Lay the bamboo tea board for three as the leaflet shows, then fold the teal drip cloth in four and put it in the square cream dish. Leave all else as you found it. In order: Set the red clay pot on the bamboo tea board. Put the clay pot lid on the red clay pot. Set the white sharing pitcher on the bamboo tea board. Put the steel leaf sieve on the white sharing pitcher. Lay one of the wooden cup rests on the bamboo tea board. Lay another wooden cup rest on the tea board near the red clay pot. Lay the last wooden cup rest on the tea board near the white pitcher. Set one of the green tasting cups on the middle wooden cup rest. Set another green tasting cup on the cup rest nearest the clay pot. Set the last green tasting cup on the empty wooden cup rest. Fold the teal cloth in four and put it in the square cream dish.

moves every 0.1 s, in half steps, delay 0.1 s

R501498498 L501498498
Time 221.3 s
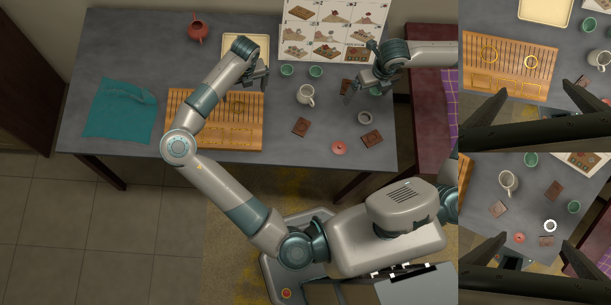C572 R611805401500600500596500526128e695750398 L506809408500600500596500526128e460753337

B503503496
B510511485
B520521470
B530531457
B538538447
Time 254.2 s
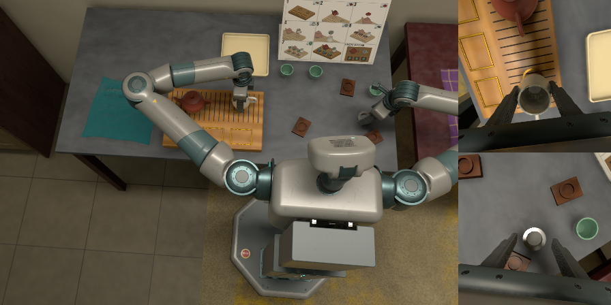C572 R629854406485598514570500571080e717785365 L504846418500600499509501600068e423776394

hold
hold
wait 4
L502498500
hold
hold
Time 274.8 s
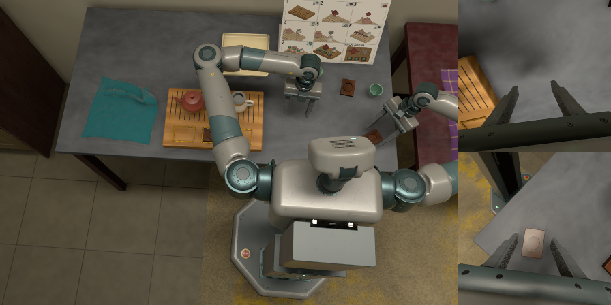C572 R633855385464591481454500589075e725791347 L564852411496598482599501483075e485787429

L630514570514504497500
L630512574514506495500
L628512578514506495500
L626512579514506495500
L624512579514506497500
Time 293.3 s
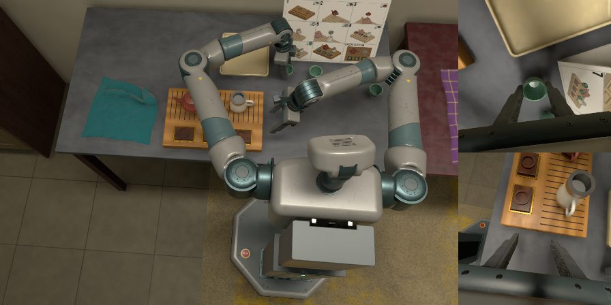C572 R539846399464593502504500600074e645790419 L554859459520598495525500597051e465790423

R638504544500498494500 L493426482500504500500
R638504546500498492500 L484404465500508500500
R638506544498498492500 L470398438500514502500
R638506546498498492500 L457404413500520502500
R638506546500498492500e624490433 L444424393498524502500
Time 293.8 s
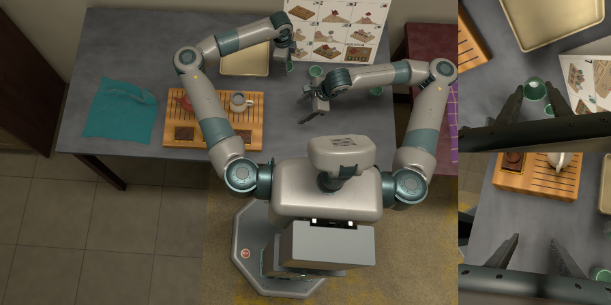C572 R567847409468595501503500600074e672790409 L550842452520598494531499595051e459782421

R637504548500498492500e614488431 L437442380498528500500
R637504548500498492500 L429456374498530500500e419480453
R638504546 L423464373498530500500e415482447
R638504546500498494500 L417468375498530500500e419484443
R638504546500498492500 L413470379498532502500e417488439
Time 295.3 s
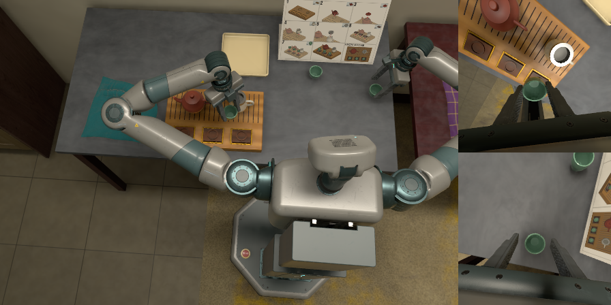C572 R640850435478598499500501600074e712788373 L492823394513598484580499560051e410777375

R508498500 L414586457500520500500
R504498500500500498500 L442600471500514500500
L467592482
L484572491
R500500498 L494542496
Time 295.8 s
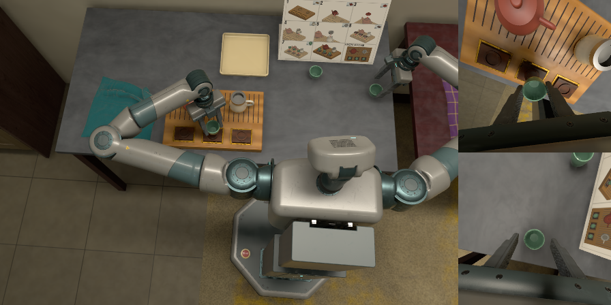C572 R642850435479598499499500600074e713787373 L478842387511598482586500551051e400784352

hold
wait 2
R500498498
hold
L500504498
L498512498
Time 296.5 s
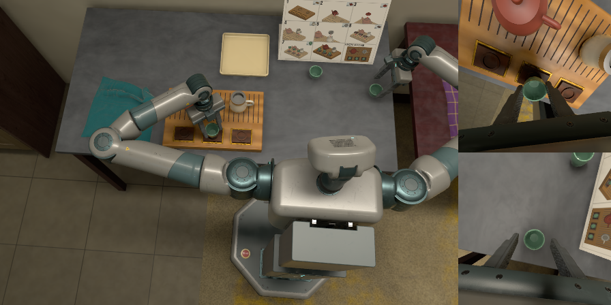C572 R641850435479598499499501600074e713788373 L477844387511598482586500551051e400784351

L498518498
L498518498
L500514498
hold
hold
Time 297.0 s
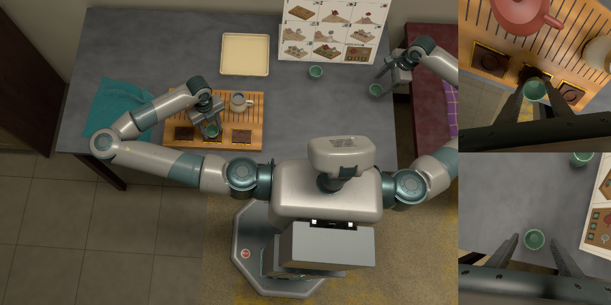C572 R641850435479598499499500600074e713787373 L477848387511598482586500551051e400785351

hold
L500500498500500502516
L500498498
L500490498
L502478498
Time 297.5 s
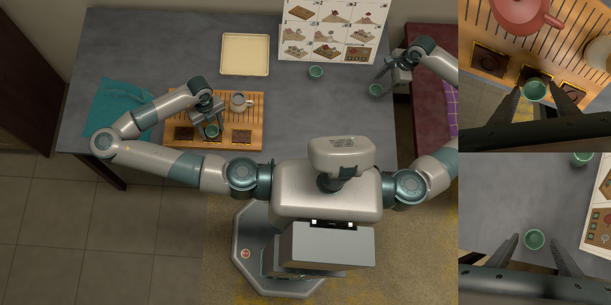C572 R641850435479598499499500600074e713788373 L477848387510598482586500551067e400785351

L510460501
L522448505
Re500500502 L553450515502500500500e524484574
L585460527504500502500e541482615
L612478535506502502500
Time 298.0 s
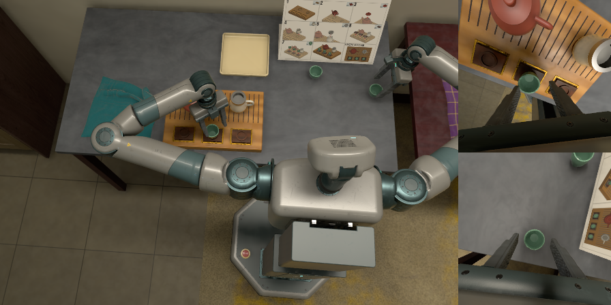C572 R641850435480598499499500600074e713787373 L482840388510598483586500551067e401784356

L628494541506500502507
L634504546506500502500
L635508548506500502500
L633510554506500502500e616496647
L631510556506500502500
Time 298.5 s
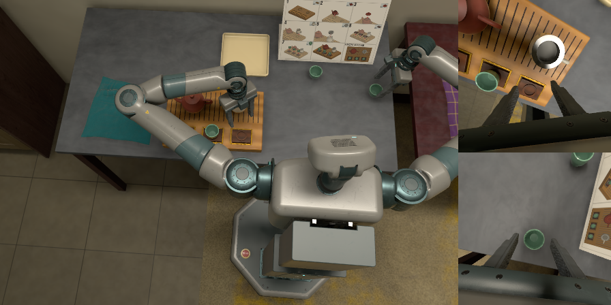C572 R642850435480598499499501600074e713787373 L510840399507599486586501550074e422782393

L629510562506500502500
L626508566508500502500
L624510571
L622512575508500502500
L617512581508500502500
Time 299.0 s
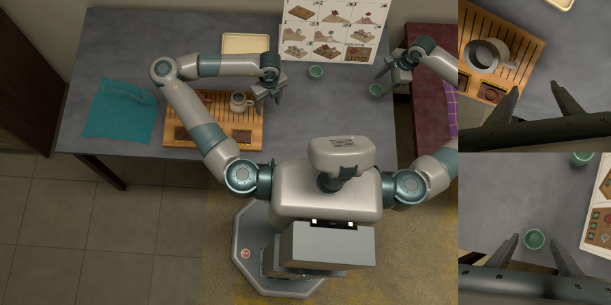C572 R642850435480598499499500600074e713788373 L533842411505599490586501551074e443782412

L615510585508500502500e619498561
L611510589508500502500
L609510592508500502500
L605510596508500502500
L602510598508500500500
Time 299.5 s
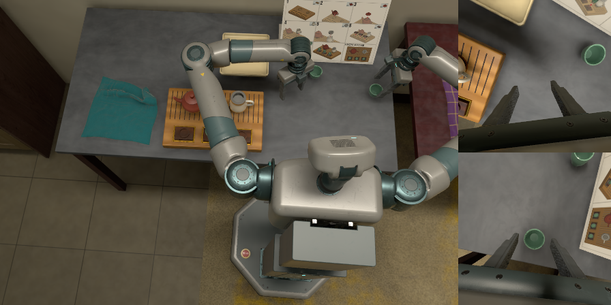C572 R642850435479598499499500600074e713788373 L558844430502600494586502551074e473782426

L598510602508500500500
L594510604508500500500
L588514601508500502500
L579518593508500502500
L558524573
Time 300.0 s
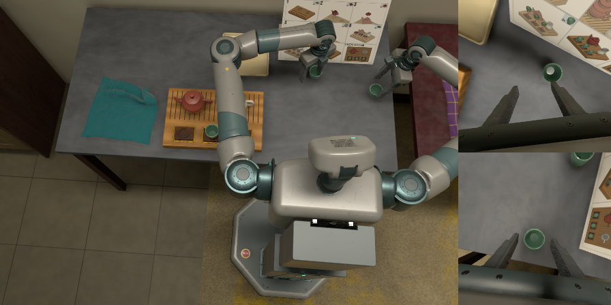C572 R642850435479598499499500600074e713788373 L578847450500600497586502551074e496783431

L537526550506500500500
L516520527
hold
hold
L498500500
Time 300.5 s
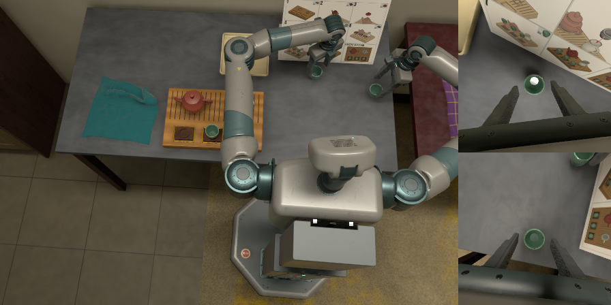C572 R642850435479598499499500600074e713788373 L583851457499600500586501551074e502784431

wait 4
L496498498
hold
L496498500
hold
hold
hold
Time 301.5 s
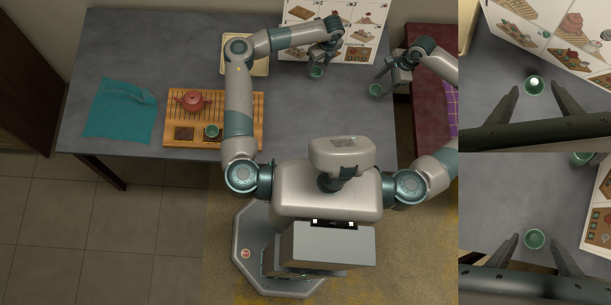C572 R642850435479598499499500600074e713788373 L583851457499600500586501551074e502784431

L496510496
L496522496500500498500
L496536496
L498540498
L498536498
L498528498
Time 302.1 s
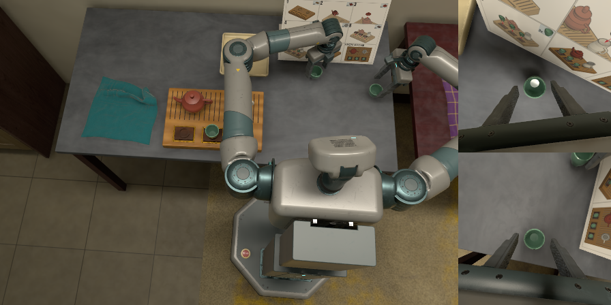C572 R642850435479598499499500600074e713788373 L583856457500600500586500551074e501787431

L498518498
hold
hold
L498498498500500500496
hold
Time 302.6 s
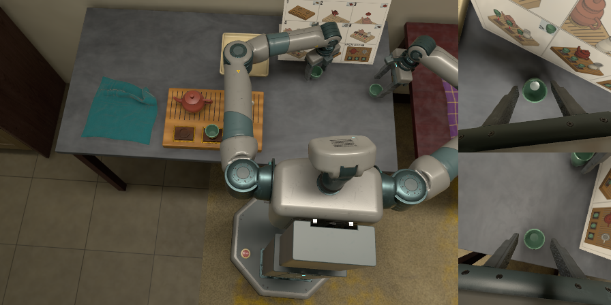C572 R642850435479598499499500600074e713788373 L583860457500600500586500551074e501790431

hold
hold
L498498498500500500468
hold
hold
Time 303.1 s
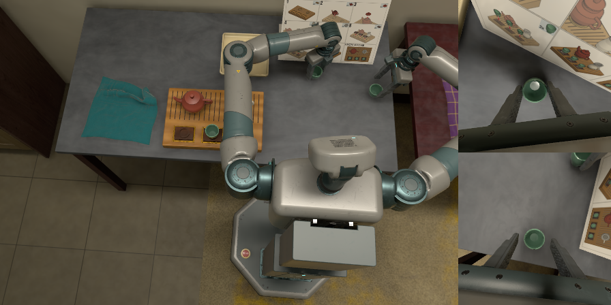C572 R642850435479598499499500600074e713788373 L583860457500600500586500551051e501790431

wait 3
L496480498
L490460497
L468434496
L440422493
L408424491
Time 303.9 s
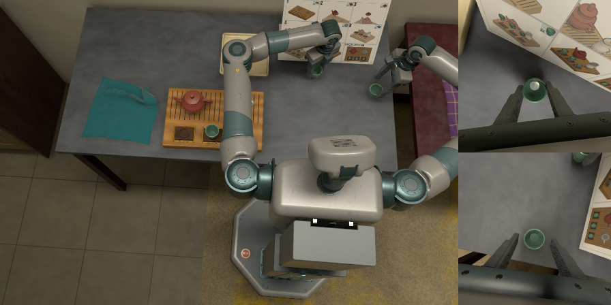C572 R642850435479598499499501600074e713788373 L581855457500600500586500551051e500787431

L384432489
L369450486
L361460484
L359468480
L357472478
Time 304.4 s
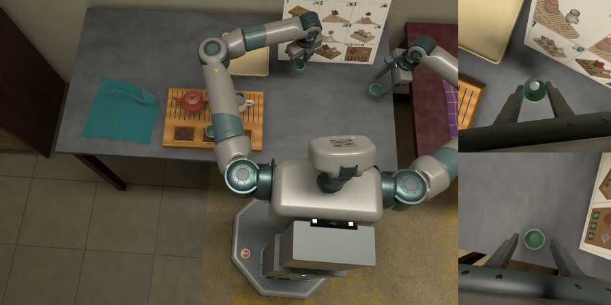C572 R642850435479598499499500600074e713788373 L557842455501600500586499551051e473780426

L357474474
L360474468
L360472462
L362472458e382488431
L362472454e386488425
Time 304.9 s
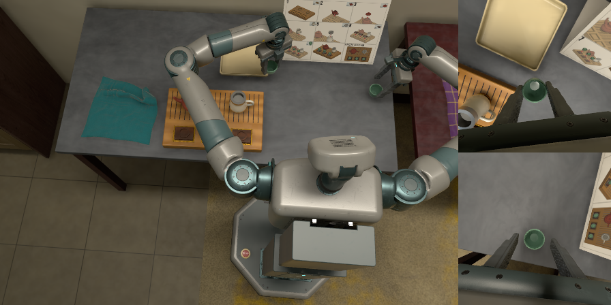C572 R642850435479598499499500600074e713788373 L529837449501600500586499551051e448779415

L367474448e390490419
L369472440
L371472436
L374472431
L378472425
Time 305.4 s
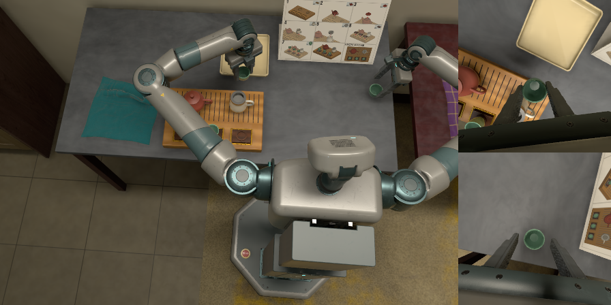C572 R642850435479598499499500600074e713788373 L502832438500600500586499551051e425777396

L383472419
L387472413
L391472408
L394474402
L398476396
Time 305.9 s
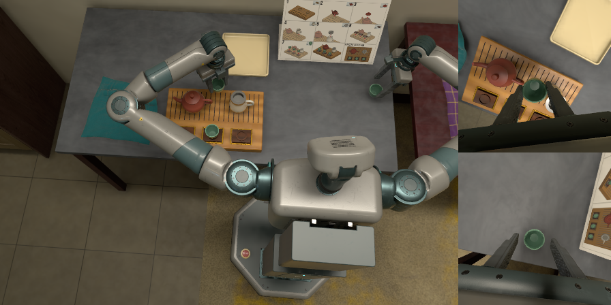C572 R641850435479598499499500600074e713788373 L478827422500600500586499551051e408778372

L402480394
L406490392
L408504392
L414532399
L423560407
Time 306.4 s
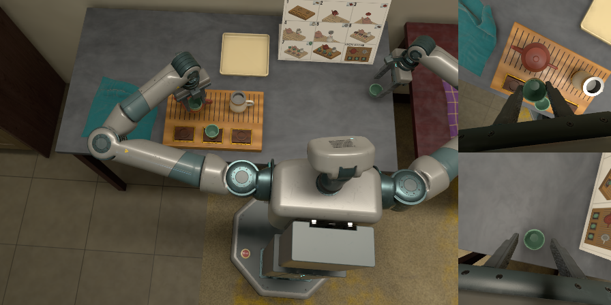C572 R641850435479598499499500600074e713788373 L459825401500600500586500551051e398782342

L440584428e485524377
L459596450e493520405
L478588471e497514444
L491568485
L498540494
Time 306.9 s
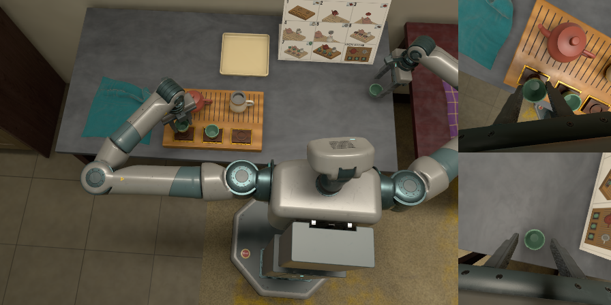C572 R641850435479598499499501600074e713789373 L449840390500600499586500551051e396785324

L500518496
hold
hold
hold
hold
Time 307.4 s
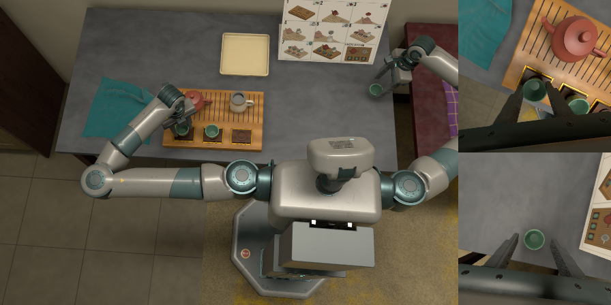C572 R641850435479598499499500600074e713789373 L448845389500600500586500551051e396786322

hold
L502498498
L504498498
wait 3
R500512498e500498500 L502504500e498482502
R500526498502498500500 L502510500e498484504
R500540498 L502514498
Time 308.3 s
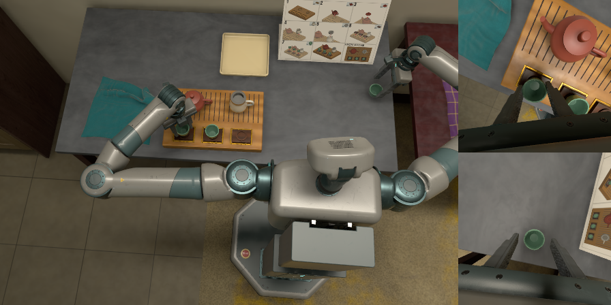C572 R641850435479598499499500600074e713789373 L449846389500600500586500551051e396785323

R500548498 L500516498
R500542498 L500510498
R500532498
hold
R500508498
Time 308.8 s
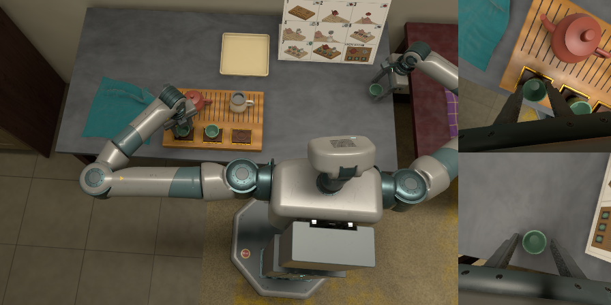C572 R641859435480598500499500600074e713792373 L449848389500600500586500551051e396784323

hold
R500500498500500500496
hold
R500498498500500500468
hold
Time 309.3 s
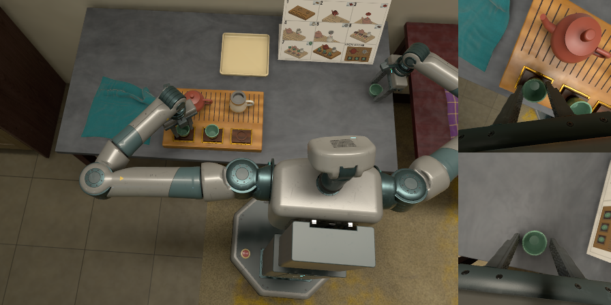C572 R641860435480598500499500600070e712792373 L449848389500600500586500551051e396784323

hold
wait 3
R490484495 L500498498500500500516
R477472489 L500496498
R445464479 L500488498
R414466465 L502478498
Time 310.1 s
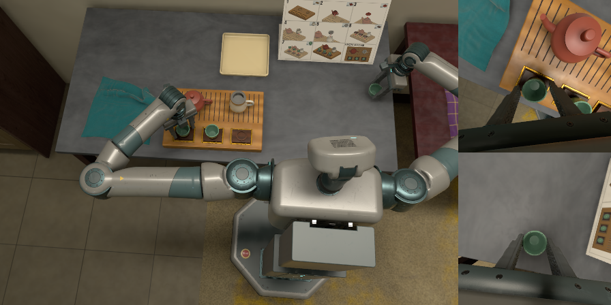C572 R639857435480598500499500600051e712791374 L449848389500600500586500551067e396784322

R386472455e463492552 L506458502500502500500
R373478450e454490561 L514440509500506500500
R365482448e440492573 L535428526500518500500
R363484448e433496576 L557428547500530500500
R363484448500500502500e423494580 L578438565500540500500
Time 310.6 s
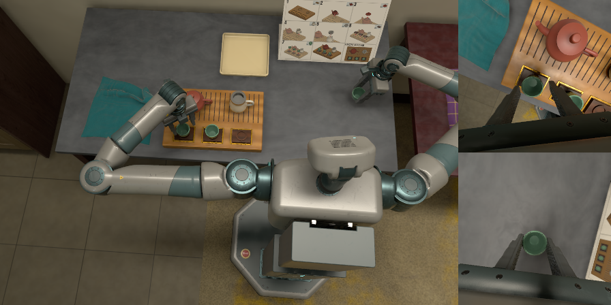C572 R616852426480598500499500600051e702789386 L452838392500600500589500546067e397783331

R363484448 L590454573500544500469
R363484446 L596468576500546500500
R363482446 L598480574500548500500
R363482446 L598486576502548500500
R363482446 L598490576502548498500e558486636
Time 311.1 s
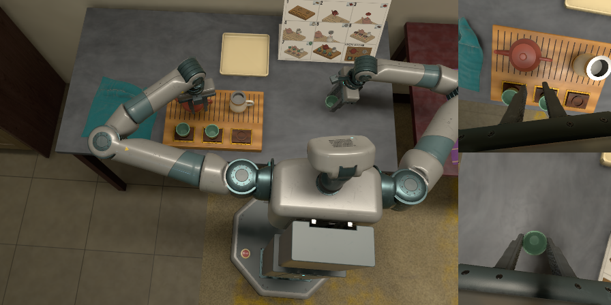C572 R588850416480598500499499600051e682788403 L469831407500600499599500516036e403780361

R363484446 L598492578502548498500e565486630
R363484446 L598492578500548498500
R363484446 L598490576502548500500
R363484446 L600490576502548500500
R363484446 L600490576502548500500
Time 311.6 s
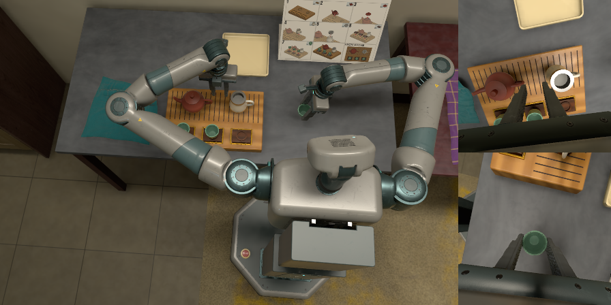C572 R562847407480598500499500600051e660786414 L487830421500600499599500486036e414778382

R363484446 L598492576502548500500
R363482446 L598492578502548498500e587492591
R363482446e343480511 L598494576502548498500
R363482446 L594498572502546498500
R363486446 L584502565502542500500
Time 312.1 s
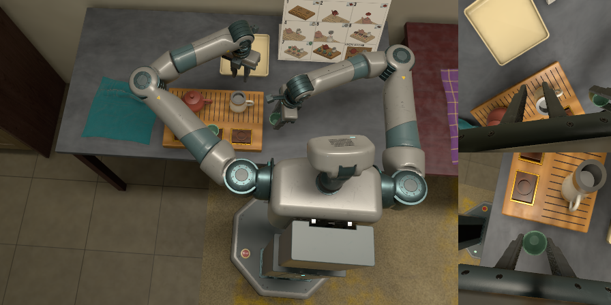C572 R534844397480598500499500600051e629783421 L506828437500600499589500454036e431777402

R369488448 L567510552502532500500
R381496451 L546516537502522500500
R406506460 L527514520
R436514472 L514508507502506500500
R465514484
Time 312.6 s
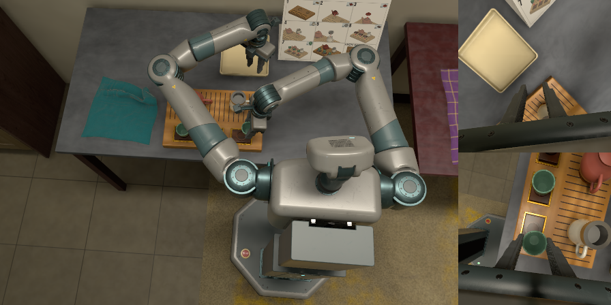C572 R507843386480598500499500600051e598781418 L519831448500600500577500436036e444779412

hold
L502498498
hold
hold
hold
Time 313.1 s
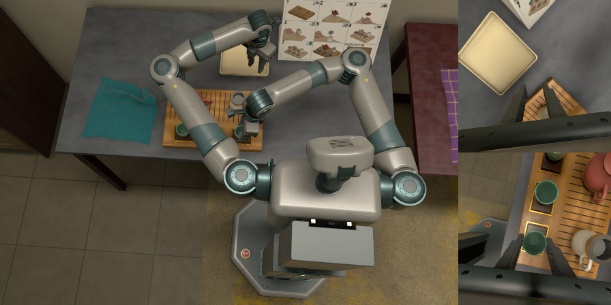C572 R504845385479598500499500600051e596782418 L519831448500600500576500435036e444779412

R502504500
R502512504500502498500
R502516504
R500516502
R500510498
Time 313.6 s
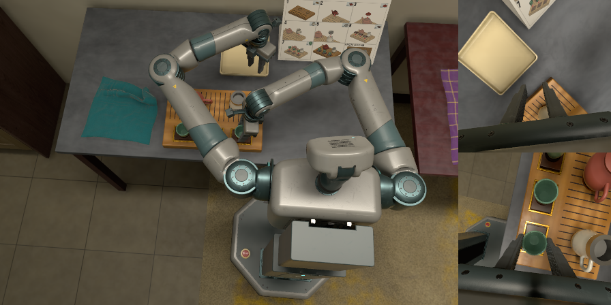C572 R504846386480598500499500600051e596783418 L519831448500600500576500435036e444779412

hold
R502500498
hold
hold
R502498498500500500516
R502496498
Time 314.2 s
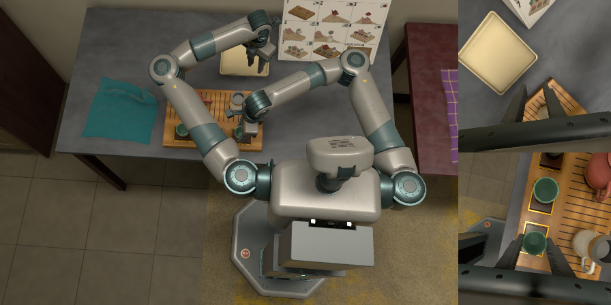C572 R504848386480598500500500600051e596784418 L519831448500600500576500435036e444779412

R502488498
R502478498
R502460498
R504448498
R514450501500508500500
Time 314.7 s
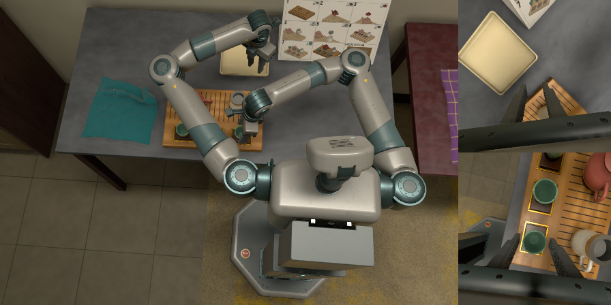C572 R504844386480598500500500600067e596781417 L519831448500600500576500435036e444779412

R526462506500516500500
R544478509500528498500
R557488513500536496469
R567494518500544496500
R571498520500546496500
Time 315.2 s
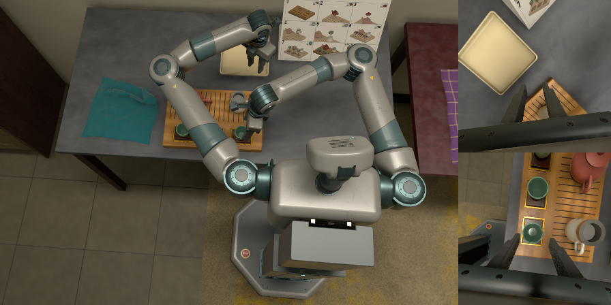C572 R511838388481598503515500599044e602777419 L519831448500600500576500435036e444779412

R573500520498548496500
R573502520498548496500
R573504522498548496500
R571506524498548496500
R569506524498548496500
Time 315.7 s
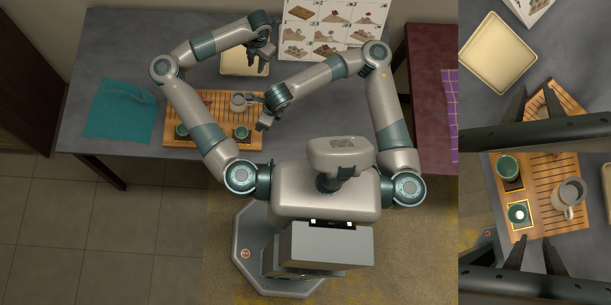C572 R525839392486599508547500588036e614775420 L519831448500600500576500435036e444779412

R567506526496550496500
R566506528496550496500
R564506530496550496500
R562504532496548496500
R560504534496548496500
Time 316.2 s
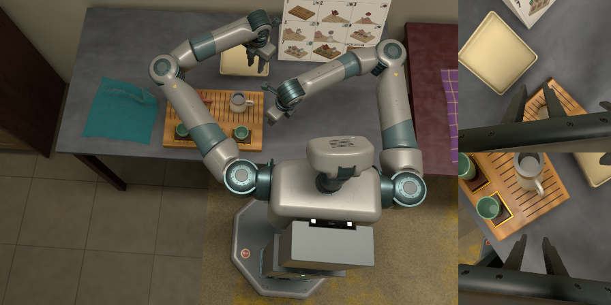C572 R538840398491599510574500567036e625775421 L519831448500600500576500435036e444779412

R558504535496548496500
R556506539498548498500
R554506541498550498500
R552506543496550498500
R549506545496550498500
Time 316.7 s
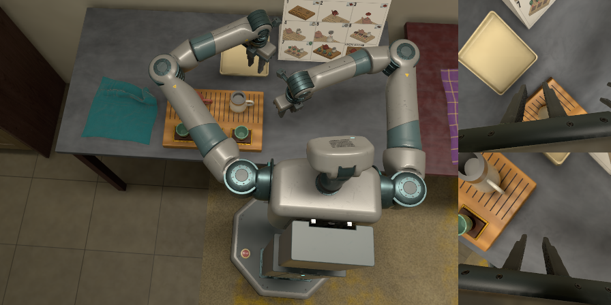C572 R548841406496599509591500542036e633775420 L519831448500600500576500435036e444779412

R545504547496548500500
R543504551496548500500
R541504552496548500500
R541506554496548500500
R539506556498548500500e530504494
